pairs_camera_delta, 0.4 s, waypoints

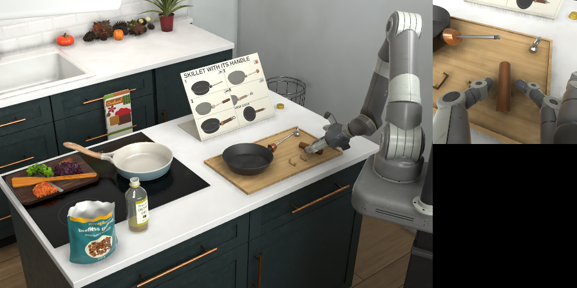R 395 8 2325, -62 32 72, 61 -39 69, 42, tips 0 -34 176, 30 122 159, 0 31 178, -30 125 157. Base. Camera 2099, 0 -87 -49

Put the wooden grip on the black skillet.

position x=-2 y=+3 z=+3 rotation rx=-0.3 ry=+0.2 rz=-0.3 grip=-1 thumb thumb_x=+0 thumb_y=+1 thumb_z=+0 index index_x=+0 index_y=+3 index_z=-3 middle middle_x=+0 middle_y=+0 middle_z=+0 ring ring_x=+0 ring_y=-1 ring_z=+0 | base forward=+0 left=+0 turn_left=-0.1
